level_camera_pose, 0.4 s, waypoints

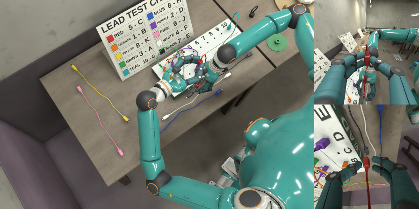R 172 1253 510, -35 92 -16, 38 -1 -93, 22, tips 0 -19 144, 12 20 146, -12 20 146. L 138 980 481, 75 14 65, 65 0 -76, 9, tips 0 15 145, 12 -11 146, -12 -11 146. Base. Camera 1351, 0 95 32, 100 0 0
R543813378465592484538499407022t500500500i500500500m500500500 L535745370575514565565500424009t500500500i500500500m500500500 B500500500

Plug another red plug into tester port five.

R542813377464592484537499407018t500503501i500495501m500496501 L535745370575514565565500424000t500491497i500508497m500506498
